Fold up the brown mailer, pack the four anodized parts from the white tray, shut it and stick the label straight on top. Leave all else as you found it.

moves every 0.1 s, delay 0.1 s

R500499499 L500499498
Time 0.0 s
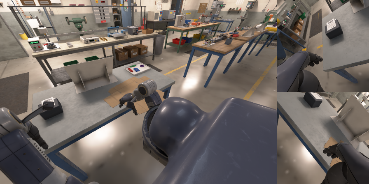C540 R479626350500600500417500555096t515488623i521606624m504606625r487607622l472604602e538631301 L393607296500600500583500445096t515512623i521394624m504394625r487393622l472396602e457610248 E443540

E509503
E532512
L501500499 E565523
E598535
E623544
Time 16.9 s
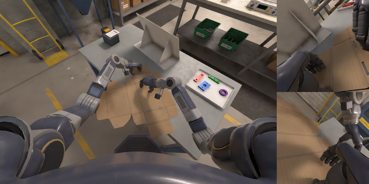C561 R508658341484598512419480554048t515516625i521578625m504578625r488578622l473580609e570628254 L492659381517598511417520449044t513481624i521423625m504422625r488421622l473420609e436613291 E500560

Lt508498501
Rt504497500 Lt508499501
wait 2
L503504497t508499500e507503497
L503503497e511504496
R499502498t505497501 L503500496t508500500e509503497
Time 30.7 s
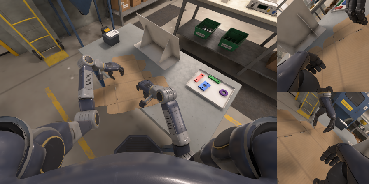C561 R501646327490598515443482580047t515516624i521578625m504578625r488578622l473580609e549632235 L457648359514599508415516451046t515484624i521423625m504422625r488422622l473420609e435624273 E500560

R494507530501493501500 L478501448502495497500
R493508530501493501500 L480501447502495497500
R493508528501494501500 L482502447501495497500
R495508525501494502500 L484504447501495497500
R496508521501495502500 L486507450502495497500
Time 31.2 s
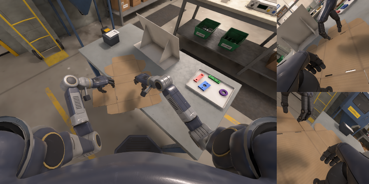C561 R497651343488598514433481572047t515516624i521578625m504578625r488578622l473580609e568627260 L445648332518597514421523444046t515484624i521423625m504422625r488422622l473420609e440632248 E500560

R497509517501496501500 L488509455502496497500
R497509512501496501500 L491511467501497497500
R498509509501496501500 L495513479500497498500
R499509505 L498515490500498499500
R500510501 L499516496
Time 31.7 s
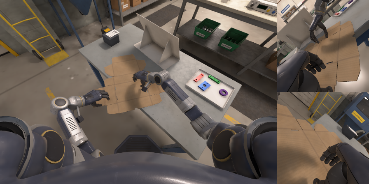C561 R495656352484598514427479565047t515516624i521578625m504578625r488578622l473580609e571622270 L439654313522596519427529439046t515484624i521423625m504422625r488422622l473420609e449631230 E500560

R500509499 L499513499
R500506499 L499510500
L498505503
L496501508
Rt500499501 L494500511
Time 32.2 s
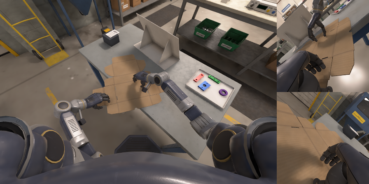C561 R495659353484598514427479565047t515516624i521578625m504578625r488578622l473580609e570623270 L439660313522596519427529438046t515484624i521423625m504422625r488422622l473420609e449631230 E500560

L493500513
Rt499499501 L492499515t499500500
Rt499498501 L492499516
R500504498t500496501 L492500516t498500500
L493500516
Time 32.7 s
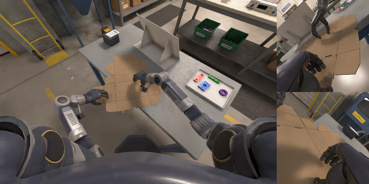C561 R495659353484598514427479565044t514519624i521578625m504578625r488578622l473580609e570623270 L435660320522596519427529438047t516484624i521423625m504422625r488422622l473420609e445632237 E500560

Rt501494500 L494499516t498500500
Rt501493500 L495499515t498500500
Rt502493500 L495500513
Rt502493501 L496500511t498500500
Rt502492501 L498499508
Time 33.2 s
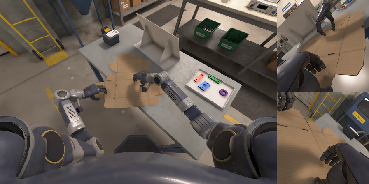C561 R495659353484598514427479565045t514518624i521578625m504578625r488578622l473580609e570623269 L432660329522596518427529438047t516484624i521423625m504422625r488422622l473420609e441632245 E500560

Rt502492501 L499500504
Rt503492501 L499500502t497500500
hold
hold
Rt503492500
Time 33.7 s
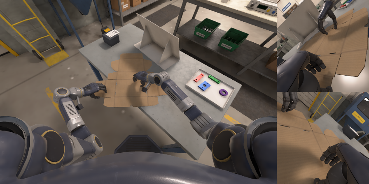C561 R495658353484598514427479565046t514517624i521578625m504578625r488578622l473580609e570623270 L431660331522596519427529438046t515484624i521423625m504422625r488422622l473420609e440632247 E500560

Lt498501500
Rt503491500
L501499499t498506500i500495500m500496500r500496500l500496500
L501496497t498516500i500487500m500488500r500488500l500488499
L501493496t499524499i500483500m500483500r500483500l500485497
Re495503496 L500494497t501515499l500490497
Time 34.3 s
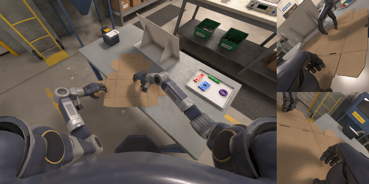C561 R495658353484598514427479565047t515516624i521578625m504578625r488578622l473580609e570623269 L431659331522596519427529438059t513490625i521417625m504417625r488416622l472413609e440632246 E500560

R500504497e488507492 Lt502504500l500495498
Re485509490
Re485508490
Rt503492501e486507491 L500498499t500499500
R501501497t502493501 L501490499t500499500
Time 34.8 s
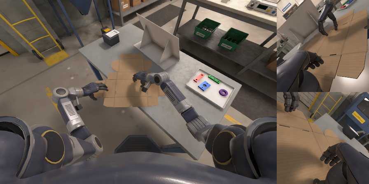C561 R495658353484598514427479565048t515515624i521578625m504578625r488578622l473580609e565625266 L431658330522596519427529438084t515503624i521405625m504404625r488404622l472403606e440632246 E500560

R501497497 L503482501500501500500
R501490498 L517482510499506503500
R500483497t500501500 L534488521498512506500
R499481486503505502500t498506499 L545493527497514507500
R497481472506511504500t498506499 L548497528497514506500
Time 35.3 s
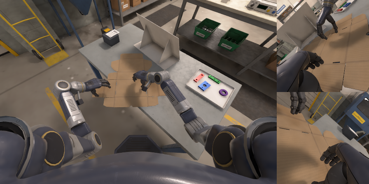C561 R495655352484598514427479565054t517509625i521578625m504578625r488578622l473580609e563626266 L438651335520597515420525445083t515502624i521405625m504404625r488404622l472403606e438632251 E500560

R494484459507513505500t498504500 L549499527498514506500
R492488453508513506500 L549500526498513506500
R491492452508513506500t500501500 L549502527498513506500
R490494452507512505500e457488418 L549504527498513506500
R490497456506511504500 L547505526498513506500
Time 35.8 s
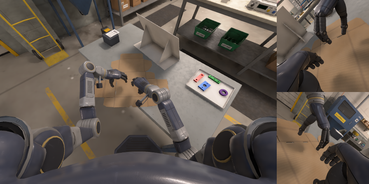C561 R491647333479593530446463576048t515515625i521578625m504578625r488578622l473580609e546632230 L464651350510599505407512466083t515502624i521405625m504404625r488404622l472403606e437627269 E500560

R491500461505510503500 L543506524498512505500
R491502470504508503500 L533508518499511505500
R491503479503505502500 L522509512499509504500
R494502489 L511511506499506502500
R497501496500501500500 L504512502
